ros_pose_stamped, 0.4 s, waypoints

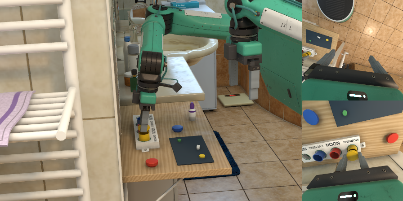R 605 -10 69, 16 -3 -99, 16 99 -1, 35. L 419 342 280, 0 0 -100, 0 100 0, 110. Camera 893 1429 661, -20 -92 -33, -97 23 -5
right_pose: {position: {x: 0.6050, y: -0.0099, z: 0.0688}, orientation: {x: 0.078, y: 0.994, z: -0.009, w: 0.081}}
right_gripper: {position: 0.0352}
left_pose: {position: {x: 0.4186, y: 0.3420, z: 0.2800}, orientation: {x: 0.001, y: -1.000, z: 0.000, w: 0.001}}
left_gripper: {position: 0.1100}

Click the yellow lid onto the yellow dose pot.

right_pose: {position: {x: 0.6064, y: -0.0100, z: 0.0578}, orientation: {x: 0.078, y: 0.994, z: -0.009, w: 0.081}}
right_gripper: {position: 0.0286}
left_pose: {position: {x: 0.4186, y: 0.3418, z: 0.2800}, orientation: {x: 0.001, y: -1.000, z: 0.000, w: 0.001}}
